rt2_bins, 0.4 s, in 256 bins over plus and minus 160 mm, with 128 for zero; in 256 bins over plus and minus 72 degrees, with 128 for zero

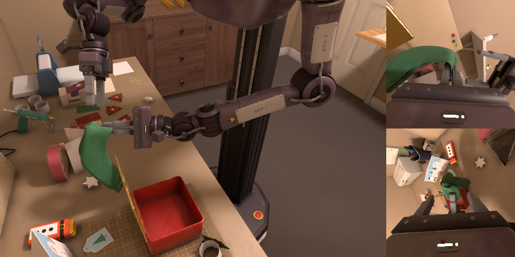R 475 -121 314, 41 44 -80, -54 -59 -61, 84. L 481 -73 253, 73 -68 0, -32 -35 88, 5. Base. Camera 748 505 747, -56 -53 -64, -70 71 2

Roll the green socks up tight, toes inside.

0 128 127 119 127 130 125 61 129 126 117 194 76 107 252 128 128 128
